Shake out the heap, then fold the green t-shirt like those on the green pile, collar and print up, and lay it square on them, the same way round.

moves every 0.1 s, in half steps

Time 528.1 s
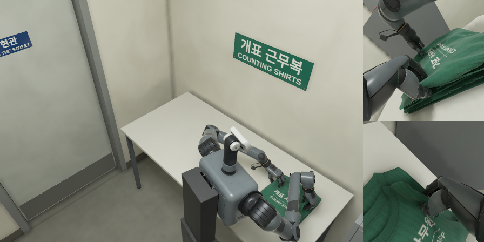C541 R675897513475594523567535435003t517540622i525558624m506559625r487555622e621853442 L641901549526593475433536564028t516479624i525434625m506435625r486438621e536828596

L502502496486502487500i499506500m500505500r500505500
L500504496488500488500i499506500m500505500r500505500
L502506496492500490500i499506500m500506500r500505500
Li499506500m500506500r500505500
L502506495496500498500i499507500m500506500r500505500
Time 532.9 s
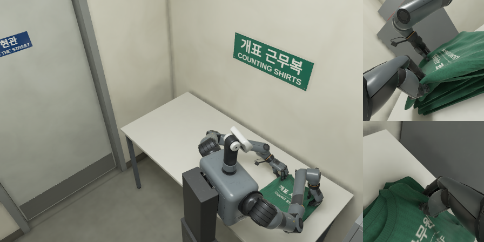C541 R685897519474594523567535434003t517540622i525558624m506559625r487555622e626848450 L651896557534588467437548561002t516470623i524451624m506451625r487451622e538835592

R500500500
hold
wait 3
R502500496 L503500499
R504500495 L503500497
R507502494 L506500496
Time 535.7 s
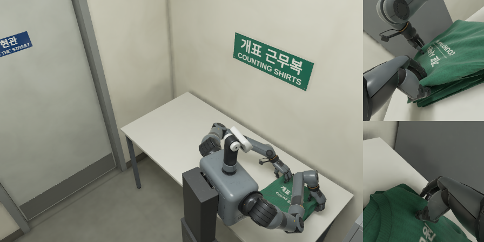C541 R690900514487598513571518432040t517518624i526574624m506574624r485574621e627847449 L651899557517597484430524567031t517477623i526430624m506429624r485429621e547824596

R504498495497500497500t500499500i500503500m500503500r500503500 L496500505506500505500t500503500i500498500m500498500r500498500
R503500497497500497500t500496499i500505500m500505500r500505500 L495498502505500504500t500507500i501494500m500493500r499493500
R504502495i500502500m500502500r500502500 L495498502503500503500t500503500i500498500m500497500r500498500
R504500495498500499500t501494500i500505500m500505500r500505500 L496500505503500503500t500507500i501493500m500493500r499493500
R504500495498500499500t501495500 L496500505t500506500i501494500m500495500r499494500
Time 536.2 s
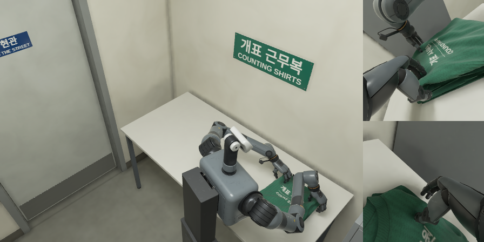C541 R691899513490599510571514431053t517511623i527580624m506580625r484580621e627847449 L650899559513598488429518568047t516485623i526421624m506421624r485421621e547821597

Rt501496500
Rt500499500 Lm500498500r500498500
Rt500501500 L500500500
Rt500502500
hold
R500498500t500501500i500501500m500501500r500501500 Lt500501500i500499500m500498500r500499500
R501492498500498500500 L499492502
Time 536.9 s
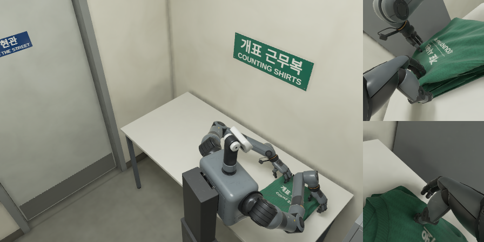C541 R691899513490599510571514432056t517510623i527582624m506583624r484583621e627847449 L649899559513598488429518568055t516489623i527418624m506417624r484417621e547821597

R503482497500494500500t500499500i500503500m500503500r500503500e511494490 L497486503498500499500t500502500i500498500m500498500r500498500
R506474496498492499500 L493478506497500497500t500503500i500497500m500497500r500497500e490486508
R506470496498488499500 L490476508495500496500r500497500
R503470497500480500500 L488476512495500496500
R501472498500472500500 L484478510495500496500
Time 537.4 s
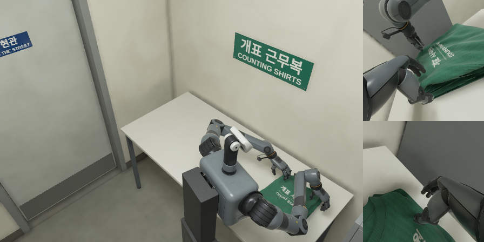C541 R692892512489599508580513441059t517509623i527585624m506585624r484585621e629846445 L647893561516597485430522567061t516492623i527415624m506414624r484414621e543819599

R498476499501468498500 L483480512495500496500
R496478498501466498500 L482482511494502495500
R496480498501466498500 L482484511494500495500
R493482497500466500500 L483488514495500496500
R491486496500468500500 L481490513495500496500
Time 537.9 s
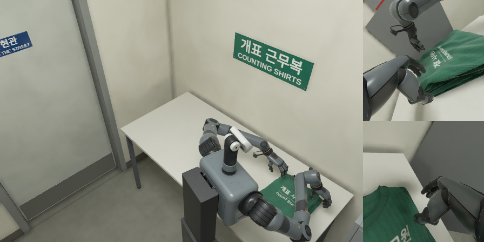C541 R691887511489599504594512469059t517509623i527585624m506585624r484585621e631846437 L643889564521596480431529566061t516492623i527415624m506414624r484414621e536818600

R489488495501468498500 L482490511495500496500
R486490496501470498500 L482494511495500496500
R486494496500474500500e505494469 L482496510495500496500
R490496498500482500500 L486500507
R495498498500488500500 L491500505498500499500
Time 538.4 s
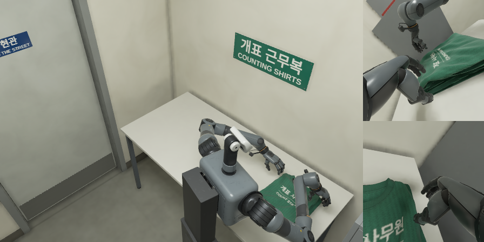C541 R688885510490599501599510490059t517509623i527585624m506585624r484585621e632845429 L638888566524594477432533565061t516492623i527415624m506414624r484414621e530818601

R496500498500492500500 L497500503498500499500
hold
hold
hold
R496500500500496500500t500499500 L503500497
R490500502501492498500t500498500i500501500m500501500r500501500 L504500495502500501500
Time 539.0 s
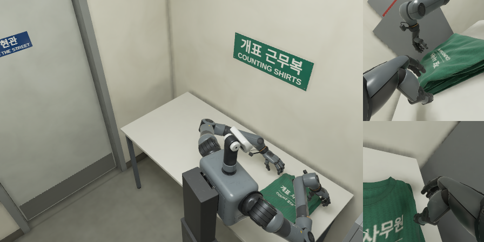C541 R687885510490599500599510496060t517509623i527585624m506585624r484585621e631845427 L639888566524594476432534565061t516492623i527415624m506414624r484414621e530818600

R486502502502484496500 L508500493503500503500
R482502501502478496500t500498500i500502500m500502500r500502500 L510500492505500504500t500501500i500499500
R478504499502474496500t500498500 L511504490506500505500
R478508501502472495500i500502500r500502500 L512506488506500505500e525488503
R477510503502470495500t500498500i500502500m500502500r500502500 L513508491506500507500
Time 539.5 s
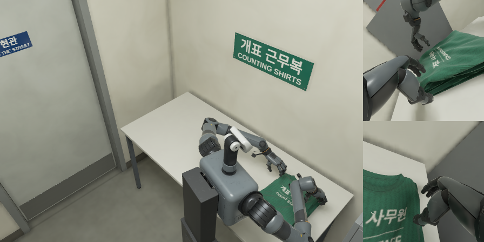C541 R682887510494600499598506518064t517506623i527587624m506587624r484588621e630845421 L641889564520596481431528567062t516492623i527414624m506414624r484414621e534817601

R479510502502470495500 L510510492507500508500t501501500m500499500r500499500
R484512502502470495500t500497500i500502500m500503500r500502500 L508512493507500508500
R487514501502470495500t500498500m500501500 L508512493506500505500
R489516500502472496500t500497500i500502500m500502500r500502500 L504514495506500505500
R491518500502474496500 L503516497506500505500
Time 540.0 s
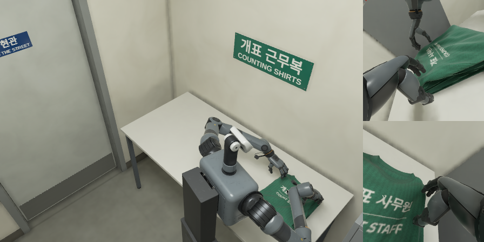C541 R678890511499600499591501542069t517504623i527589624m506590624r484590621e628845414 L643892563514598486429520568063t517493623i527414624m506413624r484413621e540816600

R494520499502480496500 L503522499505500504500
R494524499501488498500 L500526500505500504500
R496528498500492500500e498498495 L498528499
R497528501502494501500e499498497 L500526500501500503500
R500522500502496501500 L498522499501500503500
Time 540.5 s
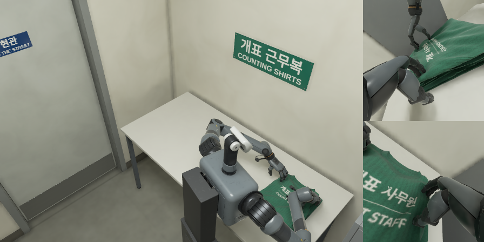C541 R677896511500600500585500553072t517502623i528590624m506591624r483591621e628844411 L643899563511599489429515568063t517493623i527414624m506413624r484413621e543818599

R500516500500496500500 L500516500
R498508499 L500510500
Li500499500
Ri500501500
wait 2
Rt500500501i500501501 Li500499501
Lm500500501
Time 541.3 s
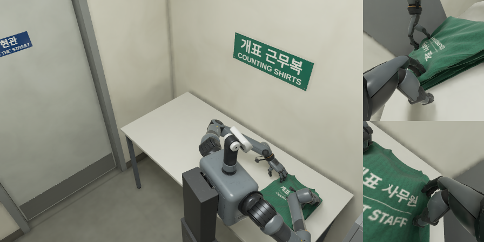C541 R677899511500600500584500554072t517502624i528591625m506591624r483591621e627845411 L643901563510599490429514569064t517493623i527413625m506413624r484413621e543819599

R503500499m500501500
R503502499i500501500m500500501r500499500 L499500502
R503502497t500504500i500499500m500498500r500496500 L496502505
R504504495t500510500i500496500m500497500 L495504506502500501500i500501500
R508504493t500515500i500493500m500495499 L495504506i500501499
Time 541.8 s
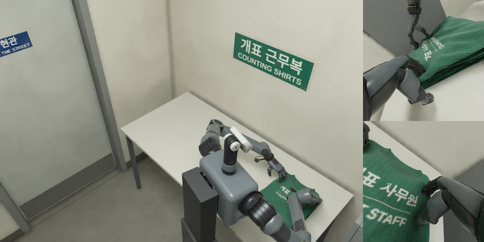C541 R678899510500600500584500555065t517507624i527589625m506589625r484587621e627844411 L642901564510599491429514569064t517493623i527413625m506413625r484413621e543819599

R508504493t500511500r500498500 L494504508m500501499
R506504492499500502500t500506500m500496500r500496500 L492504507
R505504494t500502499i500497499m500496500r501493500 L495504506
R504502495t500500499m500496500r501493500 L496502505i500501500
R503502497i500497499m500496500r501494500 L498502505
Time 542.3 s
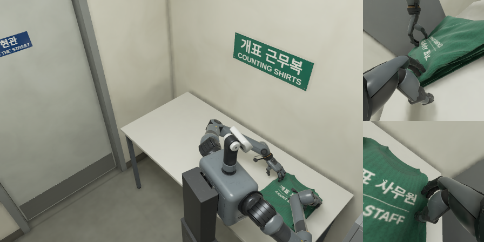C541 R679899509500600500584500555052t517515624i527584625m506583624r484581621e627844410 L641902565510599490429514569064t517493623i527412624m506413624r484413621e541819599

Rm500497500r500496500 L498502504
Ri500498500m500497500r500497500 Li500502500
Rr500498500
R501502498r500498500
Li500502501
Lm500501501
Rt499500500r500499500
Li500502500
hold
R500498500t499499500 L500500500t500501500i500501500r500499500
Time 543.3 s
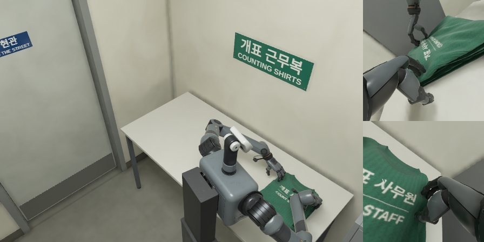C541 R679899508500600500584501555050t517514623i527582624m506580624r485575621e627844410 L641902565510599490429514569064t517493623i527414625m506413625r484413621e541819599

R501490498t499496501i500502501m500503501r500506501 L499492502
R503480499t499496500i500501500m500503500r499507500 L497482503498500499500t500502500i500499500m500499499r500498500
R502466496501500498500t500491500i501507500m500510500r499514500 L496474505497500497500
R501456494t500497500i500502500m500504500r499506500 L491468505495500496500t500503501i500497500m500497500r500497500
R499452488503496497500t500493500i501506500m500507500r499509500 L486468507494500493500t500503500i500496500m500496500r500497500
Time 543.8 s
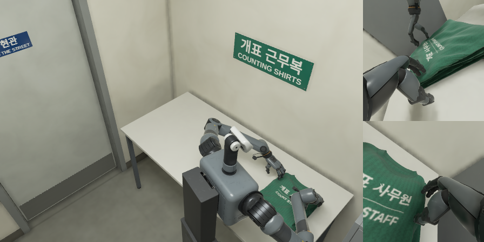C541 R679893507500600500584500554064t517507624i527587625m506587625r484586621e628842408 L640897566512599489429517568067t517496624i527412625m506411624r484411621e538817600

R497450483505492494500t500498500i500502500m500502500r500503500 L481470509491500491500
R493452473506490492500t500493500i501507500m500507500r499508500 L474472510489500491500t500504500i500495500m500496500r500496500
R487454466505490494500t500497500i500503500m500503500r500503500 L465474509492500490500t500504500m500496500r500496500
R484456458505492494500t500492500i501507500m500508500r499507500e490466440 L459478508492500490500t500505500i501495500m500495500r500495500
R479462453505492494500t500496500i500503500m500504500r500503500 L455482506491502491500e451488502
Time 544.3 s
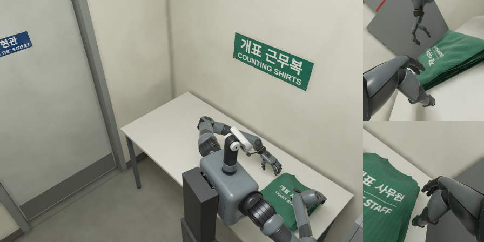C541 R677881501506600505579493560075t517501624i528593625m506593625r483593621e627835396 L633890568520596482431527567078t517501624i528406625m506406625r483406621e526814602

R478470451505492494500t500494500i501506500m500506500r499506500 L455488506491502491500t500504500i500496500m500496500r500496500e456490500
R480474456504492495500 L460494506493500492500t500504500i500497500m500497500r500496500
R485484465503494497500t500497500m500503500 L468498503494500495500i500497500m500497500
R490490478 L477498503495500498500
R496496489501500498500
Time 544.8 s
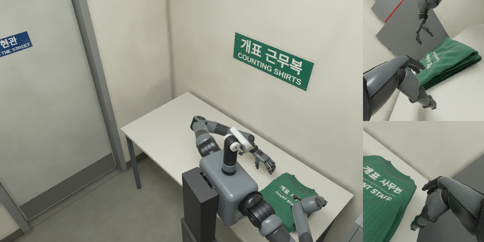C541 R672874490510599509575486565090t516493624i528600625m506600625r483600621e621827383 L623888569527593475433537565090t517506623i528400625m506400625r483400621e517813601

R499500497
hold
hold
R499498497t501499500i500501500m500501500r500501500 L495498502t500501500m500499500r500499500
R497494497t501498499i500503500m500503500r500503500 L491492505500498500500t500502500i500498500m500497500r500497500
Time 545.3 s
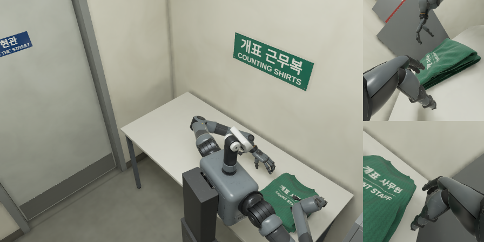C541 R672874489511599509575486565090t516493624i528600625m506600625r483600621e621827382 L622888570527593474433537565090t517507623i528400625m506400625r483400621e516812601

R496492494501500498500i500502500 L485486509500496500500
R494488493503500497500t500497499i500503499m500504500r500504500 L482482511500494500500t500502500i500498500
R495486491504500495500 L478480514500494500500t500502499i500498499m500498500r500498500
R493486490t500497500m500503500r500503500 L477476516500494500500t500503499i500498499m500497500r500497500
R495488491503498497500i500502500m500502500 L478478514500494500500t501503499i500496499m500497500r500497500
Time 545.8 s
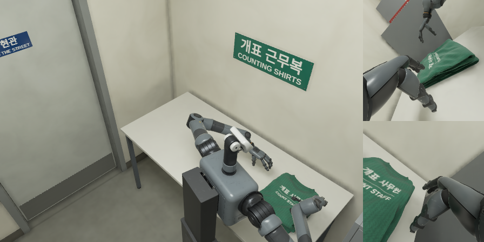C541 R671871488513598512574482565096t517490623i529604624m506605625r482605622e619825379 L617883573528593476430537561096t516511622i528399625m506396625r482396621e510806601

R496488494503498497500 L481480513500494500500t501502500
R496492494502500496500t500498500i500502500m500502500r500501500 L485486509500496500500i501495498m500498500r500498500
R498494495 L490490507500496500500t500501500r500499500
R499496497t500499500
L497498501
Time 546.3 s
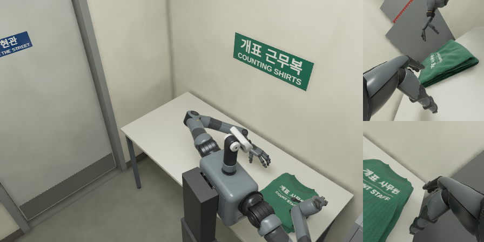C541 R670869486515598513573480565096t517487622i529605624m506607625r482607621e617824377 L614879575529593477428537558096t517513622i529398625m506393625r482393621e507801601

hold
hold
hold
R500492500e500490500 L500492500e504492502
R500478500e500476500 L500480500e504478502
R500464500e500462500 L500464500e502464501
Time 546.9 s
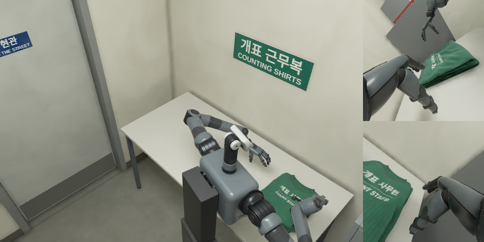C541 R670866486515598513573480565096t517487622i529605624m506607625r482607621e617821377 L614876575529593477428537558096t517513622i529398625m506393625r482393621e507799601

R500454500e501454498 L500454500e500456500
R500444500e501448498 L500444500e500448500
R500446500e501450498 L500446500e500448500
R500452500e501452498 L500450500e500452500
R500458500e498456499 L500458500e500458500
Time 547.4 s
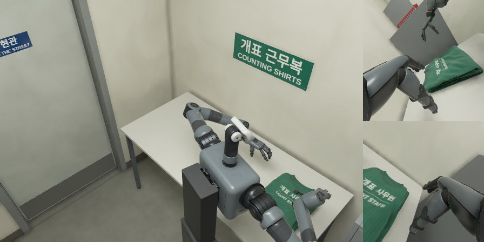C541 R670852486515598513573480565096t517487622i529605624m506607625r482607621e617808377 L614862576529593477428537558096t517513622i529398625m506393625r482393621e507786601

R500456500e498456499 L500456500e500456500
R500454500e498454499 L500454500e500454500
R498454499e500454500 L500452500e500454500
R498458499e498456499 L498458499e500458500
R500468500e497462501 L498468499e502464501
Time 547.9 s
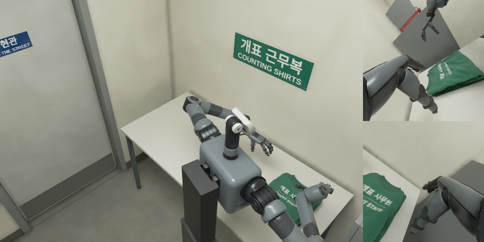C541 R670840486515598513573480565096t517487622i529605624m506607625r482607621e617796377 L614851575529593477428537558096t517513622i529398625m506393625r482393621e506774601

R500482500e497476501 L500482500e504480502
Le500494500
hold
hold
hold
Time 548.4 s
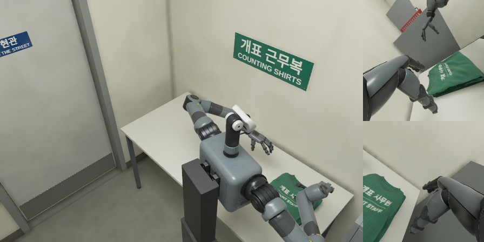C541 R670839486515598513574480565096t517487622i529605624m506607625r482607621e617793377 L614849576529593477428537558096t517513622i529398625m506393625r482393621e507771601

hold
hold
hold
hold
hold
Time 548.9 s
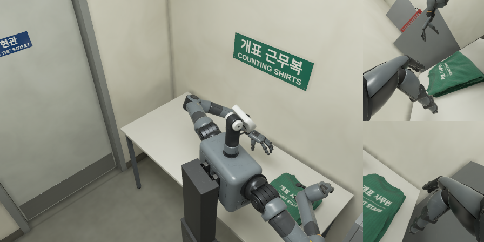C541 R670839486515598513573480565096t517487622i529605624m506607625r482607621e617793377 L614849576529593477428537558096t517513622i529398625m506393625r482393621e507771601

hold
hold
hold
hold
hold
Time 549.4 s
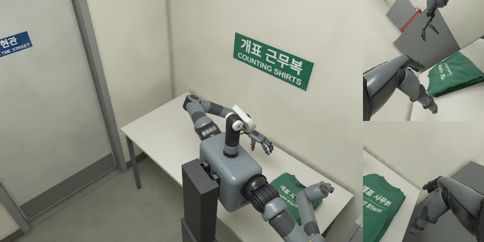C541 R670839486515598513573480565096t517487622i529605624m506607625r482607621e617793377 L614849576529593477428537558096t517513622i529398625m506393625r482393621e507771601

done
